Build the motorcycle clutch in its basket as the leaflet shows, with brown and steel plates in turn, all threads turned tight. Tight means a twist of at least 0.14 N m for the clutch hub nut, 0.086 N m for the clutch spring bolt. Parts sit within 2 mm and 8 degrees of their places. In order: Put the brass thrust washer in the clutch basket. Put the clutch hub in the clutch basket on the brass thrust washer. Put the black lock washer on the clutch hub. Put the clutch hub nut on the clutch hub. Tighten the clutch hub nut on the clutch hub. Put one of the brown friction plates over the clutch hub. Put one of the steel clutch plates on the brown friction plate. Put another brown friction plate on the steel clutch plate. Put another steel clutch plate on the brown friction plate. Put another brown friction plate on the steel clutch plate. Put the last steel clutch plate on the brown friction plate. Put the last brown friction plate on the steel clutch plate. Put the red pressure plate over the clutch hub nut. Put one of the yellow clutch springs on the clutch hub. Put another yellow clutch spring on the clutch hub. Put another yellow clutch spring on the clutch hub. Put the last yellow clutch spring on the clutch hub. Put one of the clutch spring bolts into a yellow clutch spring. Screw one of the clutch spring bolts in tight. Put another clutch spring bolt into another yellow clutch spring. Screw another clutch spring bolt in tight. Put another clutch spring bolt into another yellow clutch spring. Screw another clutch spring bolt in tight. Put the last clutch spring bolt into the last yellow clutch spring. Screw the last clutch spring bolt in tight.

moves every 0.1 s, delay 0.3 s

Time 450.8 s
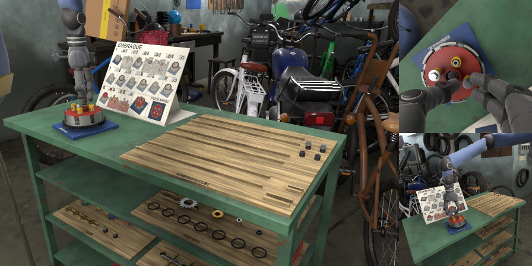C522 R398572518500600500479500598019t500479677i515520678m485521678e482449461

R500500499500486500500
hold
hold
hold
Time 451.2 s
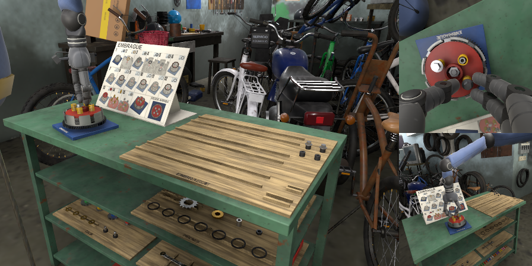C522 R398573518500600500449500586019t500479677i515520678m485519678e481446462

R499494499
R498489499
R499485499
R499486499e500492500
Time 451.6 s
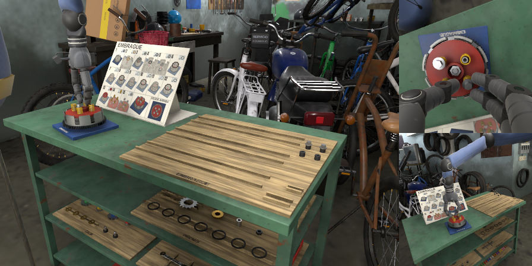C522 R398573518500600500445500584018t500479677i515519678m485519678e481446462

R499491500e499493500
Re498498501
R499499499
hold
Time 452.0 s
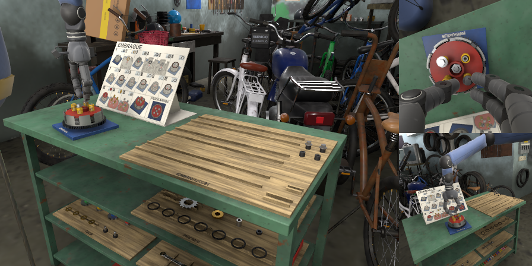C522 R398568518500600500445500584018t500479677i515519678m485519678e482443462

hold
hold
hold
R499498500
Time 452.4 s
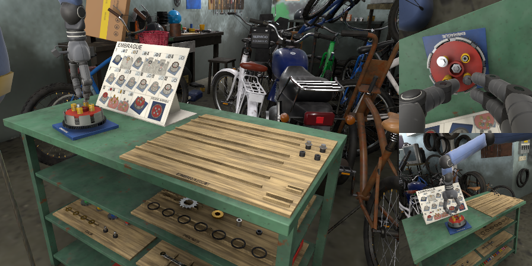C522 R398568518500600500445500584018t500479677i515519678m485519678e481442462

hold
R498498499
hold
hold
R499499492500494500500
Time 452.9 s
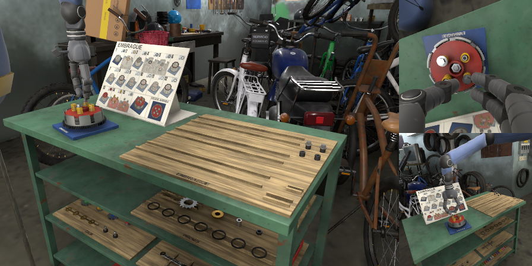C522 R398568518500600500445500584018t500479677i515519678m485519678e481442462

R499499484500487500500
R500499479500484500500
R499499479500484500500
R498499479500484500500
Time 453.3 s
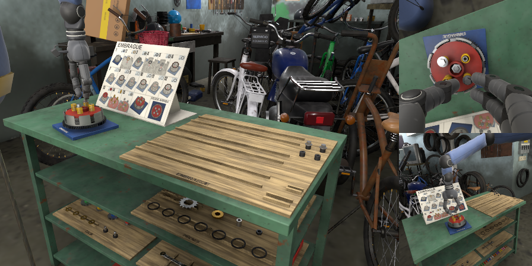C522 R398568517500600500443500582018t500479677i515519678m485519678e482441461

R498499480500484500500
R499499482500486499500e502492499
R500499485499489499500
R499499491499493500500
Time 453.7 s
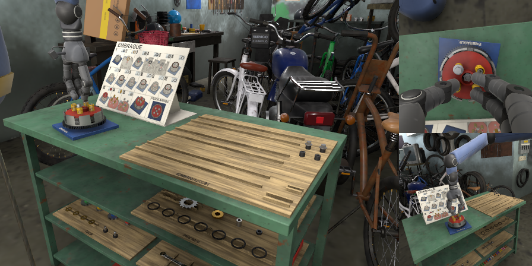C522 R398568509500600500425499566018t500479677i515519678m485519678e485439460

hold
hold
hold
hold
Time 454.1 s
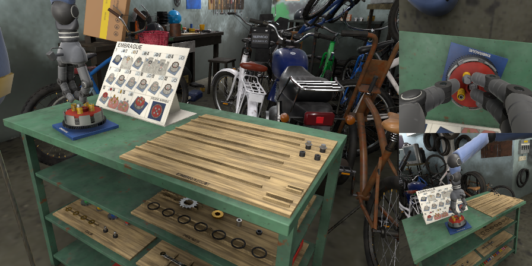C522 R398568503500600500415500553018t500479677i515519678m485519678e486436460

hold
R498499499
hold
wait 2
R499506499
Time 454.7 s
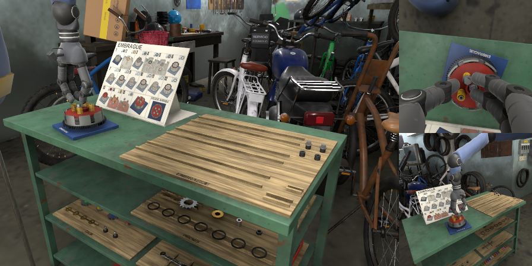C522 R398568503500600500415500553018t500479677i515519678m485519678e486436460

R500513500
R500514500
R499509500
R499504499
hold
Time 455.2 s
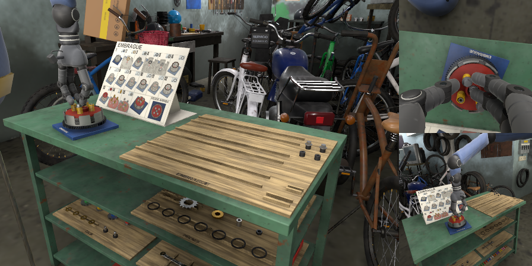C522 R398571503500600500415500553018t500479677i515519678m485519678e486438460

hold
hold
Rt500511499i500487497m500489499
hold
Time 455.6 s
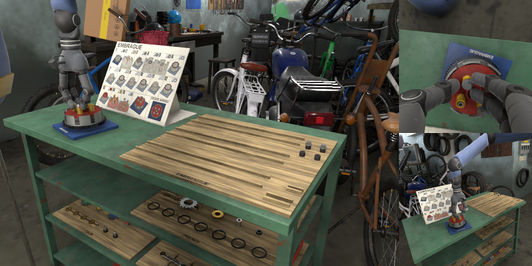C522 R398574503500600500415500553018t500479677i515519678m485519678e486440460

Ri500487497
Rt500509498i500485495m500491497
Rt500514496i500484494m500488496
Rt500517493i500484492m500486494
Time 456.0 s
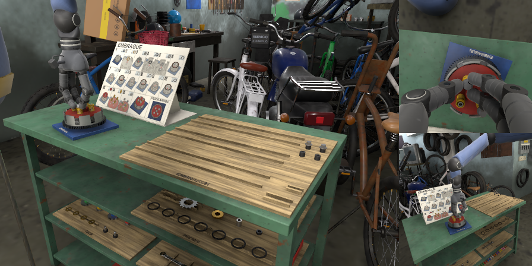C522 R398573503500600500415500553005t500485677i515512677m485513678e486440460

Rt500520491i500484491m500487494
Rt500521489
Rt500522488
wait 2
R499504500
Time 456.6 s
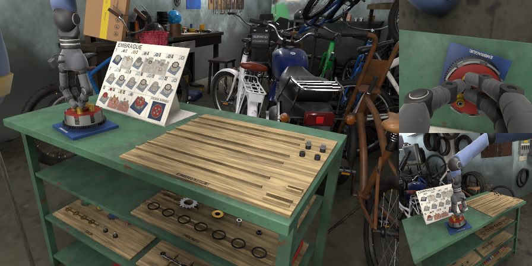C522 R398573503500600500415500553000t500489676i515508676m485508677e486440460

R499506500500503500500
R499506499500516500500
R499506499500530499500t500502499i500497498m500501501e501516501
R499506499499541499500t500503499i500496498
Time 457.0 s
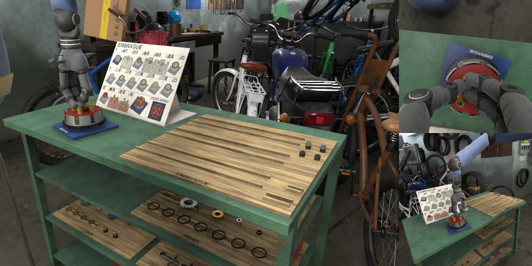C522 R398573503499600500415499553000t500489676i515508676m485508676e486440460

R499506499499544500500t500504499i500496497m500498502e503522500
R500506499500530500500t500508498m500495502e505517500
R501506499500513500500t500511497i500500498m500491501e501509500
Rt500514495i500502499
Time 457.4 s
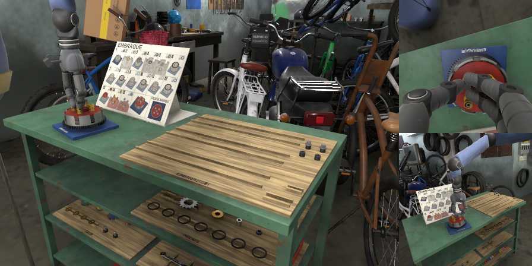C522 R397573503500600500446500584000t500487676i515505675m485511676e487445460

hold
Rt500502498i500501501m500498498
R499504500t500500499i500500501m500500499
R499502499t500498500m500501500
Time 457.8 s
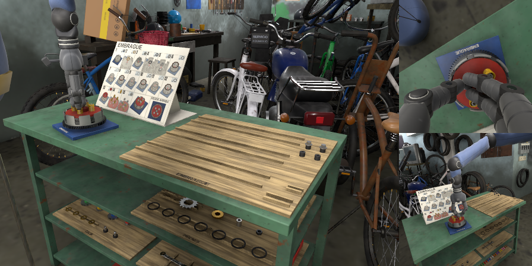C522 R397573503500600501463499593000t500488677i515505673m485511679e488447460

R499501499t500498501i500502501m500503501
R500500498t500497501i500504502m500505501
R499499499t500496500i500506501m500506500
R499498499500499500500t500492499i500514503m500510500
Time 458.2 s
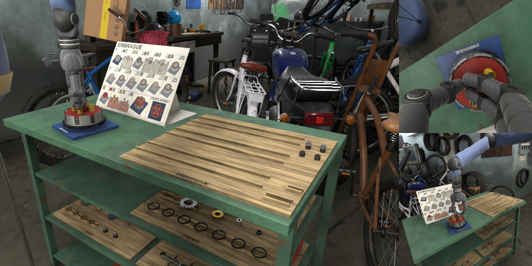C522 R397573503500600501463500593000t500486677i515504673m485511678e488447460

R499499500500493500500t500495499i500518505m500509500
R500499500500486500500i500519505m500504500
R499501500500481500500i500517505
R499501500500478499500i500504502m500498500
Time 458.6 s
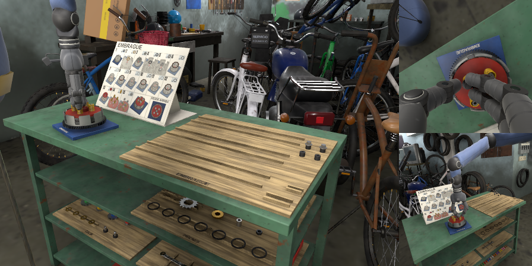C522 R398572502500600500462500592012t500480677i515511674m485518678e488447460

R499501499500476499500i500495500e495491502
R499500499500478500500i500492499m500499500
R499500499500486500500
hold
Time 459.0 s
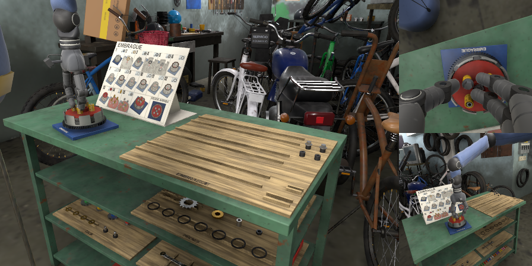C522 R398573503500600500437500578022t500479677i515526679m485520678e488445460

hold
hold
R499494500
R499488499
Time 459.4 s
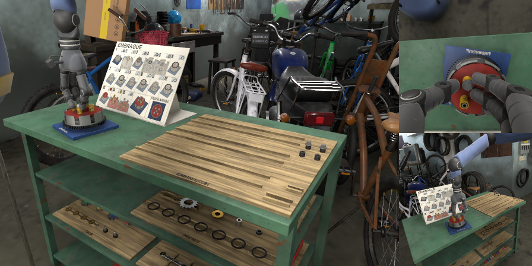C522 R398573503500600500425500566018t500479677i515520678m485519678e487442460

R499485499
R499487499
R499492499
hold
hold
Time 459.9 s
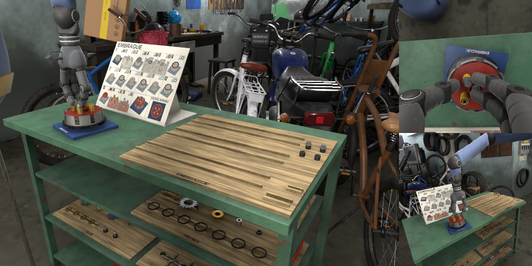C522 R398570503500600500425500566018t500479677i515520678m485519678e487440460

hold
R509495497t500494500i500507500m500507500
R520491494500499500500e518493494
R535491492500493500500e531487489
R545494489500485500500t500498500i500502500
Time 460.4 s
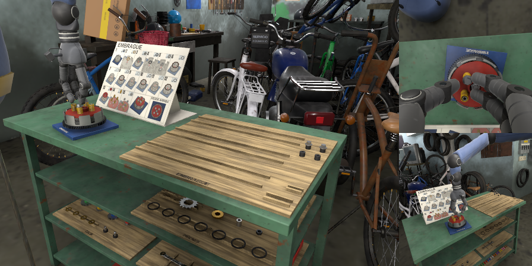C522 R398568503500600500425500566018t500479677i515520678m485519678e488439460

R554497486500480500500
R559498485500478500500e546487478
R563500485499477499500
R563500485499477499500
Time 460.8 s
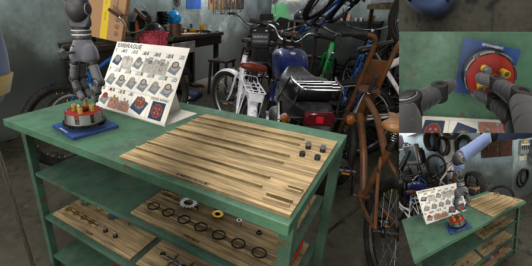C522 R411565500500600500418500558031t500473677i515526678m485526678e500434455

R563500485500477499500e546491471
R563501484500477499500e543490470
R563501485499476500500e542490468
R563502485499476500500e540492467
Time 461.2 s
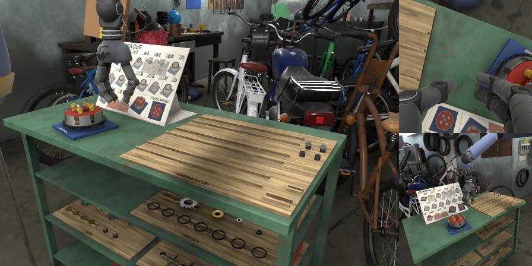C522 R437565494500600500404500528031t500473677i515526678m485526678e520429445

R563502485500477499500e540494465
R563502484500477499500e536493465
R563502484500477499500e534493464
R563501485500476499500e532495464
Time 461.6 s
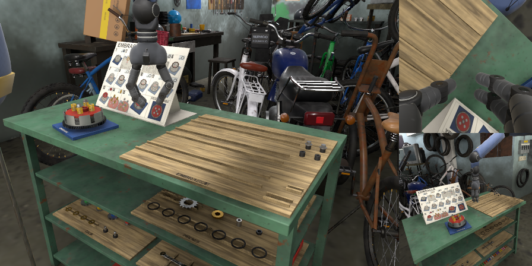C522 R464567487499600500400499494031t500473677i515526678m485526678e538424431

R561501485500477499500e529495465
R560502485500478499500e531503462
R561502485500477499500e537525456
R562502485500477499500e541540449
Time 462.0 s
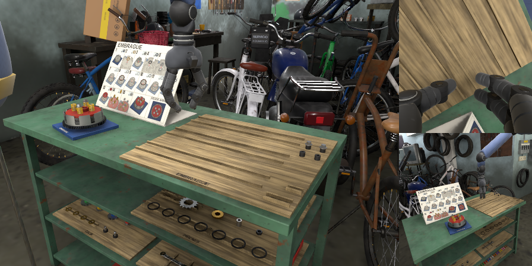C522 R491568481500600500408500461031t500473677i515526678m485526678e553421415

R564503484500477499500e535534450
R564504484500477499500e527525455
R562503484500476499500e520515462
R562503485500476499500e515508468
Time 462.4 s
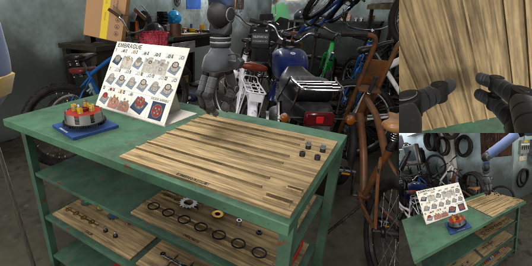C522 R521570474499600500429500430031t500473677i515526678m485526678e572431391

R562505485500477499500e514513468
R562506485500477499500e513514469
R562508484500477499500
R560508485500478499500e508510479
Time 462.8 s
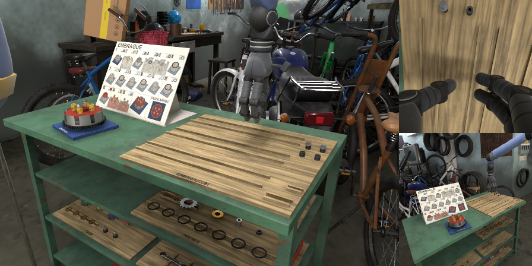C522 R544571469499600500453500412031t500473677i515526678m485526678e578434379

R554510486500483499500e507515482
R547511488500490498500
R537514490
R527514493501499499500
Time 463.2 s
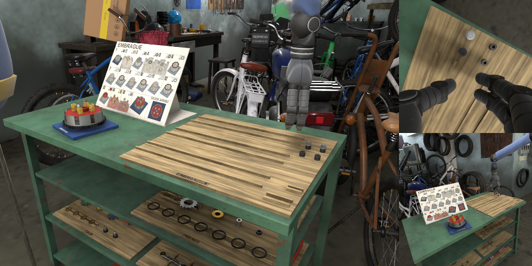C522 R570575463499600500484499401031t500473677i515526678m485526678e583439367

R516512496
R507509498
R501505498
hold
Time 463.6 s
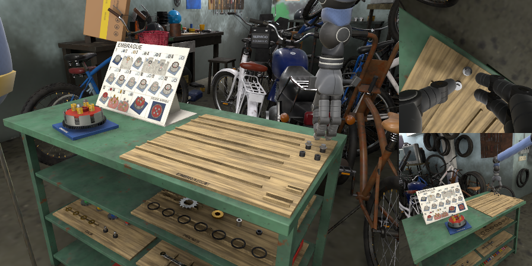C522 R587581459499600499494499400031t500473677i515526678m485526678e584443363

hold
R499498500
R499499500e499507502
R499507501
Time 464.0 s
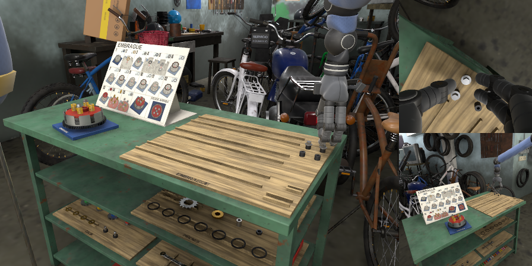C522 R590584458500600500493500400031t500473677i515526678m485526678e584445362

R499515501
R498515501500499500500
R498513500
R498506499
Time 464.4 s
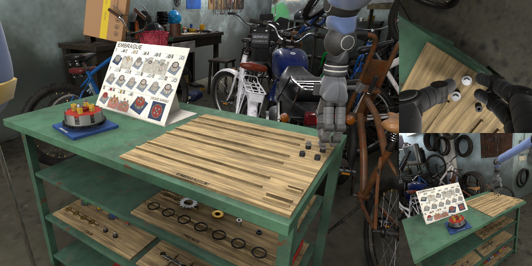C522 R590586458500600500493500400031t500473677i515526678m485526678e584446363

R499501498
hold
hold
hold
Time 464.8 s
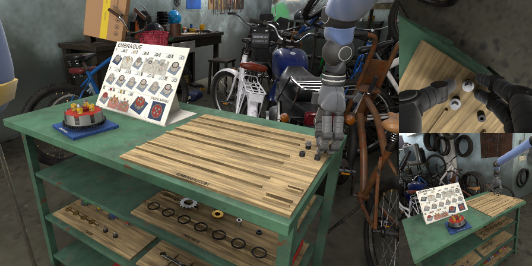C522 R590592459500600500494500400031t500473677i515526678m485526678e583449365

hold
R499498500
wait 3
Rt500505500i500495500m500495500
hold
Rt500505500i500495500m500495500
Rt500505500i500495500m500495500
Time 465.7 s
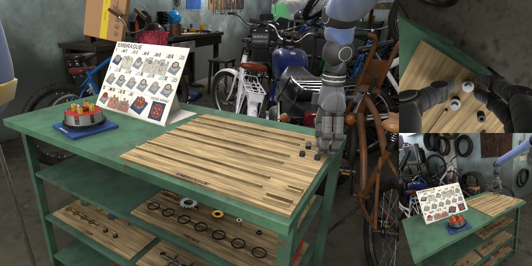C522 R590592459500600500494500400031t500473677i515526678m485526678e583449365

Rt500505500i500495500m500495500
Rt500505500i500495500m500495500
Rt500505500i500495500m500495500
Rt500505500i500495500m500495500
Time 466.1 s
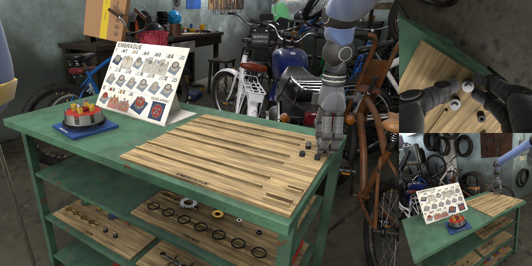C522 R590592459500600500494500400019t500479677i515520678m485521678e583449365

Rt500501499i500499499m500499499
Rt500504498i500497498m500497498
Rt500507497i500495498m500495498
hold
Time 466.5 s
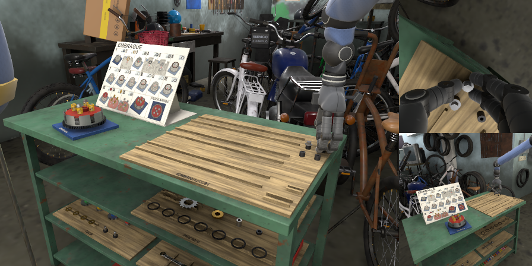C522 R590592459500600500494500400010t500483677i515516679m485516679e583449365

Rt500507497
Ri500494498m500494498
R499496500
R499492500
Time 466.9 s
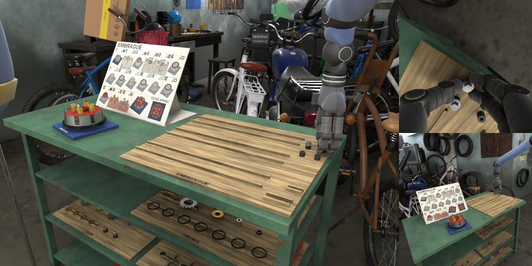C522 R590592459500600500494500400009t500484676i515516678m485516678e583449365

R499487499
R499482499
R498480499
R498482500
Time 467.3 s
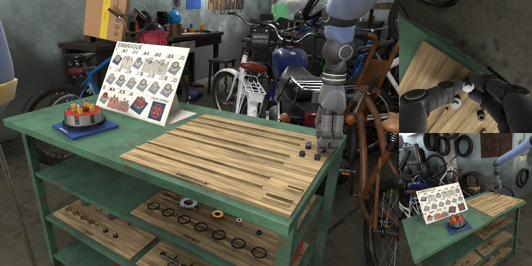C522 R590590459500600500494500400009t500484676i515516678m485516678e584448365

R499487500
R499493499
hold
hold
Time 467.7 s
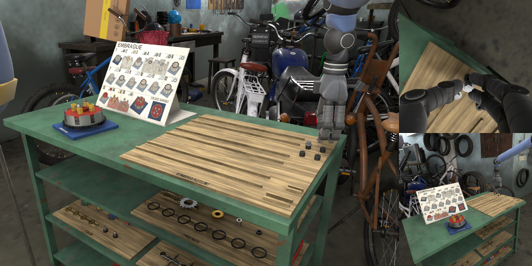C522 R590583459500600500494500400009t500484676i515516678m485516678e584446362

R492490501
R484482504
R471478508500494499500e497492509
R460481510500488499500e496491513
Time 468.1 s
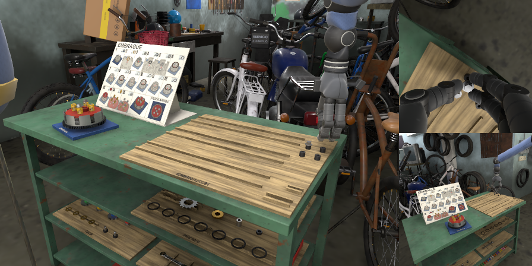C522 R590583459500600500494500400009t500484676i515516678m485516678e584445362

R448484514500483500500e494491519
R441486516499481500500e492492525
R437489517499480500500e491494528
R437491517500480500500e489496530
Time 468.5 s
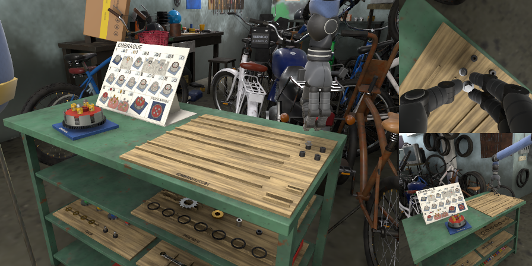C522 R577575462501600501505501400009t500484676i515516678m485516678e584442363

R437492516500480500500e487495533
R437493516500480500500e485496535
R436493517500480500500e483494537
R436495516500480500500
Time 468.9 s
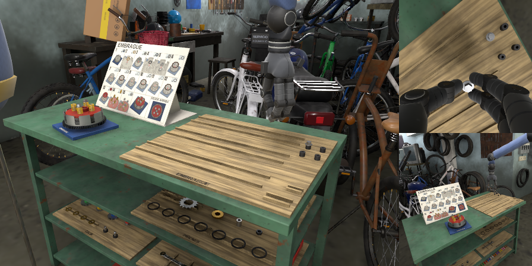C522 R551571470501600501534500406009t500484676i515516678m485516678e580438374

R436495517500480500500
R437496517500480499500
R437496516500480499500e473497542
R437496516500480500500e470497543
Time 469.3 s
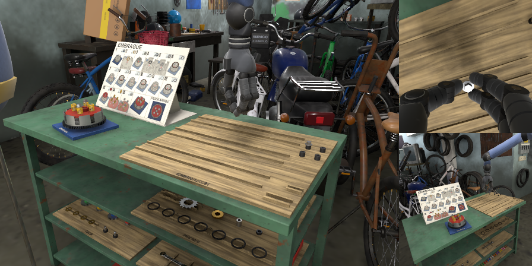C522 R525569477502600501560500420009t500484676i515516678m485516678e573436390

R437496517500480500500e467496543
R437496517500480500500
R436497516499480500500
R436495517500480500500
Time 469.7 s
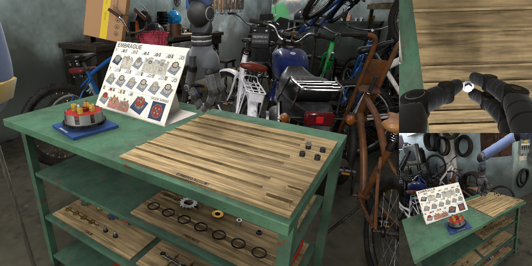C522 R499568484503600501581499441009t500484676i515516678m485516678e561434408

R436496516500480499500
R437497516500480499500e456498538
R437497517500480500500e452496537
R437497517500480500500
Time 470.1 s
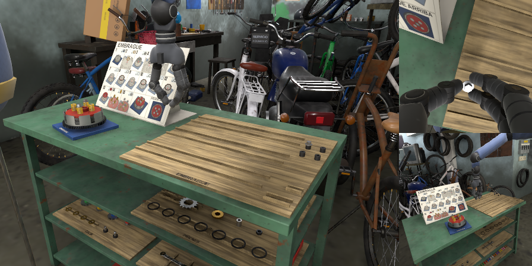C522 R473567492503600501594498467009t500484676i515515678m485516678e545432426

R437498516500480499500
R436498516500480499500
R438499516500480499500
R440499515500481500500
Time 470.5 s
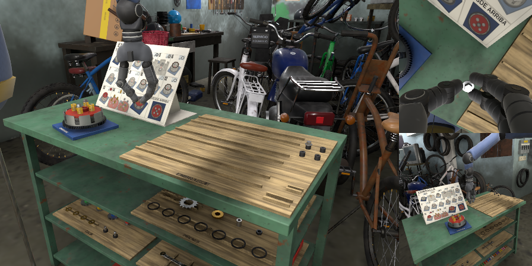C522 R447567499503600502600497495009t500484676i515515678m485516678e525431442

R446500514500487500500
R452501512501493500500
R461502510
R470503508
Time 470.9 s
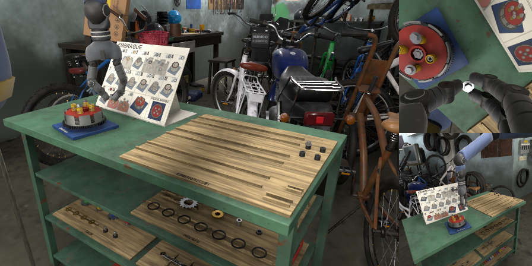C522 R421567506504600502597496523009t500484676i515515678m485516678e503431454

R479504505
R486505502e484506505
R493503500t500505498
hold
